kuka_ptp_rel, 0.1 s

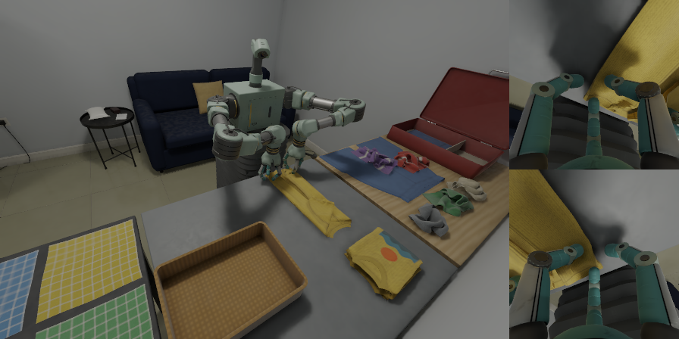R joints 95 24 -103 135 -124 94 54, 318 -73 818, 0 1 -100, -88 -48 -1, 36, tips 0 -26 147, 22 13 147, -23 13 147. L joints 98 25 -107 135 -121 89 52, 324 81 818, 0 -1 -100, 86 -51 0, 35, tips 0 25 147, 22 -13 147, -22 -14 146. Torso joints 265. Base. Camera 947 -623 1492, -64 47 -61, 54 84 8

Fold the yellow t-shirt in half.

R: PTP_REL {A1 0.07, A2 -0.01, A3 0.04, A4 -0.33, A5 0.18, A6 -0.04, A7 -0.33}
R: GRIP(26.3)
R: SET_thumb({thumb_x 0.0, thumb_y 1.0, thumb_z -0.1})
R: SET_index({index_x -1.5, index_y -0.3, index_z 0.0})
R: SET_middle({middle_x 1.2, middle_y -0.7, middle_z -0.1})
L: PTP_REL {A1 0.04, A2 -0.10, A3 0.07, A4 -0.30, A5 0.16, A6 0.00, A7 -0.22}
L: GRIP(25.0)
L: SET_index({index_x -1.2, index_y 0.7, index_z 0.0})
